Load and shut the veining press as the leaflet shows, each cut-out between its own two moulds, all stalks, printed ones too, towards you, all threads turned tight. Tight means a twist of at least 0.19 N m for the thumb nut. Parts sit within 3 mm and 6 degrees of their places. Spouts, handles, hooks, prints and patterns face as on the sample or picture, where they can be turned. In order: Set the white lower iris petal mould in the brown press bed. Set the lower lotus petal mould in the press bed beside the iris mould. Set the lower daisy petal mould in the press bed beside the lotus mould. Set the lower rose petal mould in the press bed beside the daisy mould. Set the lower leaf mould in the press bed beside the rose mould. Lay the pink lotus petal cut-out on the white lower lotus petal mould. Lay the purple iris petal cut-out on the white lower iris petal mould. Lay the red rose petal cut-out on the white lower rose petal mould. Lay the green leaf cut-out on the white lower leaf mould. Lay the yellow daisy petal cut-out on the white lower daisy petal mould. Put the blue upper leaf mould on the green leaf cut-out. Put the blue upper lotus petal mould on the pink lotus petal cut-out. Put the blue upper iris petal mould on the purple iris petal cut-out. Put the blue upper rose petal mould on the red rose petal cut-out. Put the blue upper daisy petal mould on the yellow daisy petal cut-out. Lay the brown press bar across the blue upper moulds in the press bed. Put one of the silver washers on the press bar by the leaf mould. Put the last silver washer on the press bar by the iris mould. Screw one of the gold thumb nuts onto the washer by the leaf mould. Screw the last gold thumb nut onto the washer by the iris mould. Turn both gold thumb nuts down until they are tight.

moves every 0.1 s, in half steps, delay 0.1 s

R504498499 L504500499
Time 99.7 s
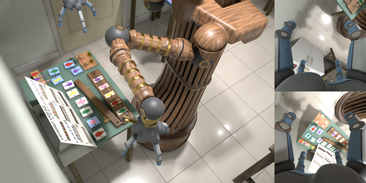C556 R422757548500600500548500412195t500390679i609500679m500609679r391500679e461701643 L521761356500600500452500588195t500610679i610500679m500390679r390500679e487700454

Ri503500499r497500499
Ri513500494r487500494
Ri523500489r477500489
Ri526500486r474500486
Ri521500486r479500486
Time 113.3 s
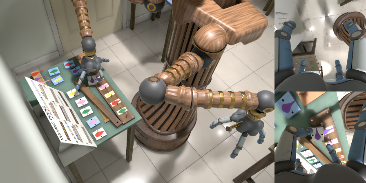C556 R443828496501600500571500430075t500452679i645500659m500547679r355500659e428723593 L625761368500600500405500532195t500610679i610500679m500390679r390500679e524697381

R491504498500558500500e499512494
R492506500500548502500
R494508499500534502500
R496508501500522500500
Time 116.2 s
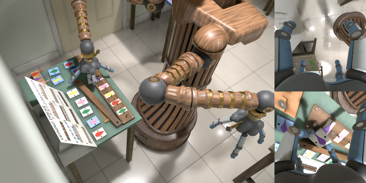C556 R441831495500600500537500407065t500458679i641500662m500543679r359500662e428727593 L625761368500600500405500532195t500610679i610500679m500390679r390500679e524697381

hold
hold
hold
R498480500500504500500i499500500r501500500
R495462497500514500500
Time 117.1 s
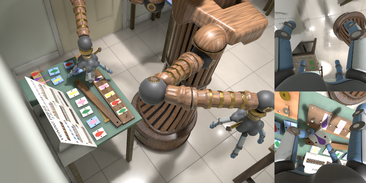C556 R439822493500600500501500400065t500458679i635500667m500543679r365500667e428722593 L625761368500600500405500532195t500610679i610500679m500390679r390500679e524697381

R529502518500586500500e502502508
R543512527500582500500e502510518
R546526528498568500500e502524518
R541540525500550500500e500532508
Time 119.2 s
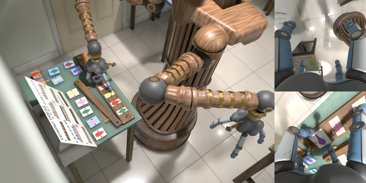C556 R450838500501600500426500432065t500458679i635500667m500543679r365500667e428734596 L625761368500600500405500532195t500610679i610500679m500390679r390500679e524697381

Rt500499500i501500500m500501500r499500500
Rt500499500
Rt500498500i499500501m500502500r501500501
Rt500497500m500503500
Rt500496500m500505500
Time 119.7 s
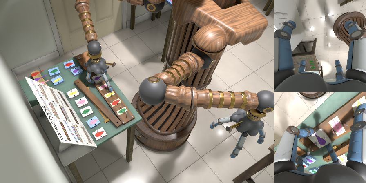C556 R450838500501600500426500432070t500455679i635500667m500544679r365500667e428734596 L625761368500600500405500532195t500610679i610500679m500390679r390500679e524697381

R500498502m500506500
hold
Ri504500497m500501500r496500497
R500496502i507500494m500499500r493500494
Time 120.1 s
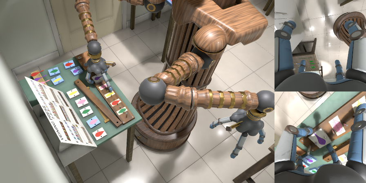C556 R450838500501600500426500432078t500452679i636500666m500550679r364500666e428734596 L625761368500600500405500532195t500610679i610500679m500390679r390500679e524697381

R500480500i508500493m500498500r492500493
R496462493500502502500e498474490
R480458459500510502500i508500493r492500493e491478461
R462464423500518500500i509500492r491500493e485492434
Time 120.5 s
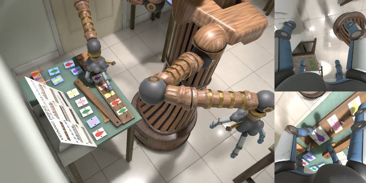C556 R448831496499600500424499435076t500452679i640500663m500548679r360500663e427729593 L626761368500600500405500532195t500610679i610500679m500390679r390500679e524697381

R450478399500524498500i505500496r495500496e483502409
R443488388500528500500i504500496r497500497
R443498386500528502500i502500498
R444502390499528502500e495522397
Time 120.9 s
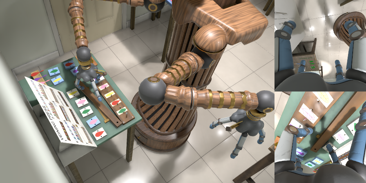C556 R436828472501600501413501451076t500452679i645500658m500548679r355500658e424732572 L625761367500600500405500532195t500610679i610500679m500390679r390500679e524697381

R451510403499524502500e500518410
R461518421499520502500e502524421 Le495508503
R474526451497512503500e504528448
R484526477497506503500e503520477
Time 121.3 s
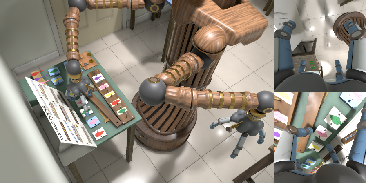C556 R427832454501600501407501465076t500452679i646500658m500548679r354500657e425736555 L625761367500600500405500532195t500610679i610500679m500390679r390500679e524697381

R495518495
hold
hold
hold
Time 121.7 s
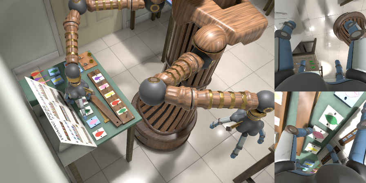C556 R426834453500600500406500465076t500452679i646500658m500548679r354500657e425737554 L625761368500600500405500532195t500610679i610500679m500390679r390500679e524697381

hold
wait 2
R499500504
hold
hold
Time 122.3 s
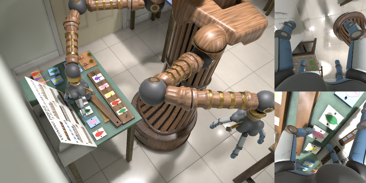C556 R426835454500600500406500465076t500452679i646500658m500548679r354500657e425737555 L625761368500600500405500532195t500610679i610500679m500390679r390500679e524697381

hold
R500508502
R500518502
R501520504
R503516503
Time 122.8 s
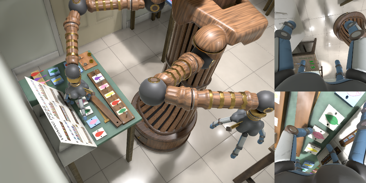C556 R426837454500600500406500465076t500452679i646500658m500548679r354500657e425739554 L626761367500600500405500532195t500610679i610500679m500390679r390500679e524697381

R508508506
R510502510
R511498512
R511498512
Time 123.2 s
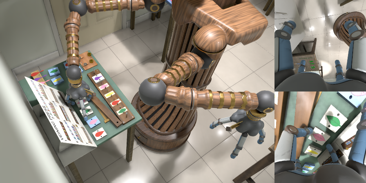C556 R427839455500600500406500465076t500452679i646500658m500548679r354500657e425740556 L625761367500600500405500532195t500610679i610500679m500390679r390500679e524697381

R511498512
R511498512
R509498510
R506500507
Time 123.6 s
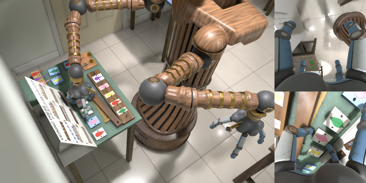C556 R429839457500600500406500465076t500452679i646500658m500548679r354500657e425740557 L625761368500600500405500532195t500610679i610500679m500390679r390500679e524697381

R498502499
R490506490e502502481
R490508490
R493510496
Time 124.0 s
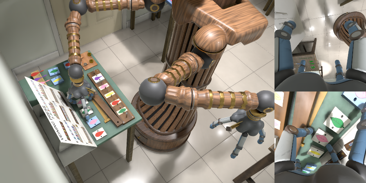C556 R428840456500600500406500465076t500452679i646500658m500548679r354500657e425740555 L625761368500600500405500532195t500610679i610500679m500390679r390500679e524697381

R498510500
R499508502
hold
R501500504
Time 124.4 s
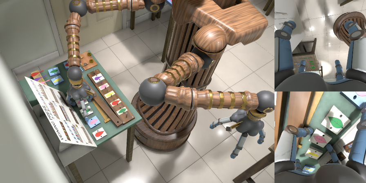C556 R428842455500600500406500465076t500452679i646500658m500548679r354500657e425742555 L625761368500600500405500532195t500610679i610500679m500390679r390500679e524697381

hold
hold
Rt500503500m500497500
Rt500506500m500495500
Rm500495500
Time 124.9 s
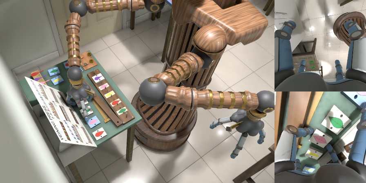C556 R428843455500600500406500465073t500454679i646500658m500546679r354500657e425742555 L625761367500600500405500532195t500610679i610500679m500390679r390500679e524697381

Rt500506500m500495500
Rt500502499m500499499
Rt500502499i497500503m500497499r503500503
R500498502i495500505r506500505
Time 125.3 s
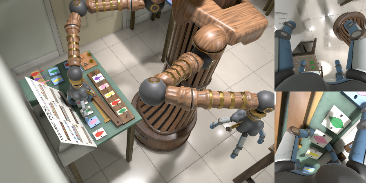C556 R428842455500600500406500465067t500458679i646500658m500544679r354500658e425742555 L625761367500600500405500532195t500610679i610500679m500390679r390500679e524697381

R500486502t500503499m500495499
R500472502i498500502
R500468502i499500501r503500503
R502472501
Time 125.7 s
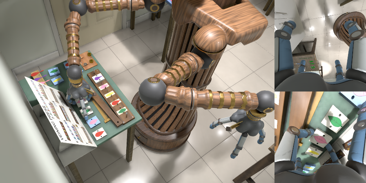C556 R427838455500600500406500465066t500458679i642500662m500543679r360500663e425739556 L625761367500600500405500532195t500610679i610500679m500390679r390500679e524697381

R502482501
Rm500496499r499500499
hold
hold
R506486507500490500500
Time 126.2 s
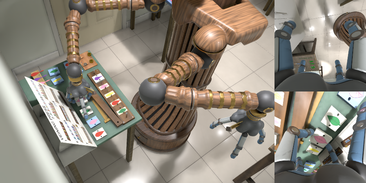C556 R428836455500600500406500465066t500458679i641500662m500544679r362500665e425739556 L625761367500600500405500532195t500610679i610500679m500390679r390500679e524697381

R511474512500474500500e499482504
R519470518500450500500e498476511
R526474525500428500500e498482519
R532482532500414500500e497486521
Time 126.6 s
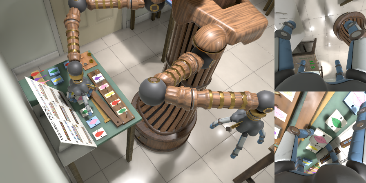C556 R431831458500600500419500441066t500458679i641500662m500544679r363500665e424734559 L626761367500600500405500532195t500610679i610500679m500390679r390500679e524697380

R532486534500406500500e499488523
R534490533502404500500e500486516
R534490533502404500500e500490516
R534492533502404500500e500494518
